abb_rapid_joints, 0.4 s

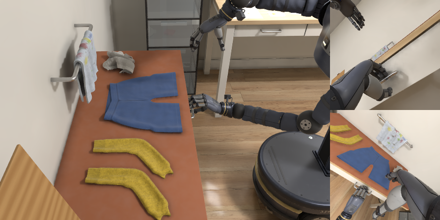R joints 91 16 -72 88 -124 94 -115, 607 -8 951, 0 0 -100, 100 0 0, 96, tips 15 -12 123, 21 106 124, 4 106 125, -13 107 122, -28 104 102. L joints 25 -1 -49 57 -103 -49 122, 666 -1 660, 91 0 -41, -41 0 -91, 37, tips 15 -21 124, 21 -71 125, 4 -73 125, -12 -73 122, -28 -76 109. Torso joints 535. Base. Camera 807 1108 1550, -2 -77 -63, -100 3 0
T_ROB_R: MoveAbsJ [91.4,16.0,-72.4,87.6,-124.3,94.0,-115.0], vmax, fine, tool0;
T_ROB_R: g_MoveTo 96.0;
T_ROB_R: Set_thumb [14.9,-12.0,123.1];
T_ROB_R: Set_index [21.1,105.6,124.2];
T_ROB_R: Set_middle [3.9,106.3,125.3];
T_ROB_R: Set_ring [-12.6,106.7,121.6];
T_ROB_R: Set_little [-28.2,104.4,102.2];
T_ROB_L: MoveAbsJ [24.8,-0.7,-49.0,57.4,-103.0,-49.3,122.2], vmax, fine, tool0;
T_ROB_L: g_MoveTo 36.5;
T_ROB_L: Set_thumb [15.3,-20.8,124.2];
T_ROB_L: Set_index [21.0,-71.4,125.3];
T_ROB_L: Set_middle [4.1,-73.4,124.9];
T_ROB_L: Set_ring [-12.4,-72.7,121.7];
T_ROB_L: Set_little [-27.6,-75.7,109.5];
Set_torso [535.5];
Set_base [0.0,0.0,0.0];

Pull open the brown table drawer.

T_ROB_L: MoveAbsJ [24.7,-0.7,-49.0,57.4,-102.9,-49.3,122.1], vmax, fine, tool0;
T_ROB_L: g_MoveTo 25.2;
T_ROB_L: Set_thumb [15.4,-26.7,124.3];
T_ROB_L: Set_index [21.0,-63.6,125.3];
T_ROB_L: Set_middle [4.1,-66.9,124.9];
T_ROB_L: Set_ring [-12.4,-64.8,121.7];
T_ROB_L: Set_little [-27.6,-69.3,109.5];
Set_base [-0.1,0.0,0.0];
